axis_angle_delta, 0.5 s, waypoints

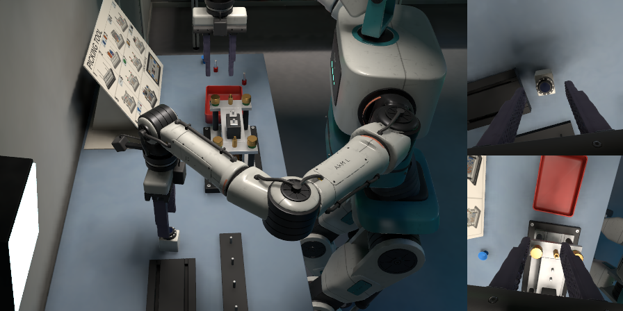R 425 -115 204, 0 1 -100, -99 -14 0, 48. L 496 312 89, 0 0 -100, -3 -100 0, 62. Base. Camera 301 1118 981, 5 -76 -65, -100 -8 2

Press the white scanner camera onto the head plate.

right position: 5.2 -15.8 -1.9; rotation: -0.98 -0.03 -0.19 0.4
left position: 0.0 0.0 0.1; rotation: 0.27 0.30 -0.91 0.2
base: 0.0 0.0 0.0
